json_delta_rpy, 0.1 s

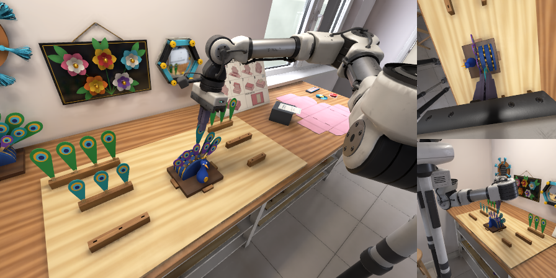R 640 57 199, 1 17 -99, 100 -1 1, 1. Base. Camera 235 367 527, 61 -52 -59, -60 -80 8

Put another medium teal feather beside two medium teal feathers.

{"arm": {"position": {"x": -0.4, "y": 1.4, "z": -7.0}, "grip": 0.00}}
